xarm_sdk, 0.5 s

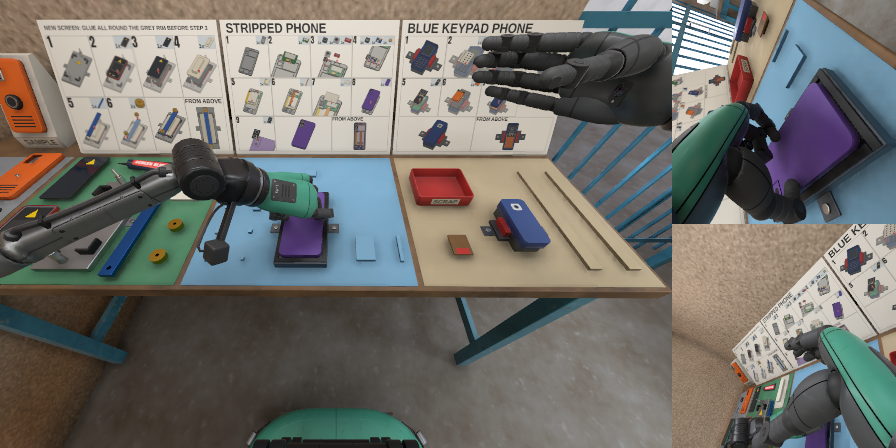R 453 -178 1136, 0 100 -1, 100 0 -10, 96, tips 15 -12 123, 21 106 124, 4 106 125, -13 107 122, -28 104 102. L 502 67 850, 47 1 -88, -1 100 0, 30, tips 17 -15 108, 16 -77 109, 6 -44 75, -10 -40 66, -21 -39 60. Base. Head 0 38. Camera 174 0 1219, 64 0 -77, 0 -100 0
right.set_servo_cartesian([452.8, -178.4, 1136.3, -98.5, -84.4, 8.3])
right.set_gripper_position(850)
right.move_thumb(14.9, -12.1, 123.1)
right.move_index(21.1, 105.7, 124.2)
right.move_middle(3.9, 106.3, 125.3)
right.move_ring(-12.6, 106.7, 121.6)
right.move_little(-28.1, 104.4, 102.2)
left.set_servo_cartesian([501.8, 67.0, 849.6, 179.9, 27.9, -179.6])
left.set_gripper_position(270)
left.move_thumb(16.9, -15.0, 107.8)
left.move_index(15.7, -77.3, 109.4)
left.move_middle(6.1, -43.6, 74.7)
left.move_ring(-9.7, -40.3, 66.2)
left.move_little(-20.8, -39.5, 59.5)
base.move(0.0, 0.0, 0.0)
head.move(0.0, 38.0)

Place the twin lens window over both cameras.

right.set_servo_cartesian([452.7, -178.3, 1136.7, -98.8, -84.4, 8.5])
right.move_thumb(14.9, -12.0, 123.1)
left.set_servo_cartesian([502.5, 67.4, 856.6, 179.6, 28.0, -179.7])
left.set_gripper_position(271)
left.move_thumb(16.2, -16.0, 107.1)
left.move_index(15.8, -77.6, 108.1)
left.move_middle(5.4, -43.6, 74.2)
left.move_ring(-9.8, -40.0, 66.0)
left.move_little(-21.4, -39.5, 59.7)
base.move(-0.1, 0.1, 0.0)
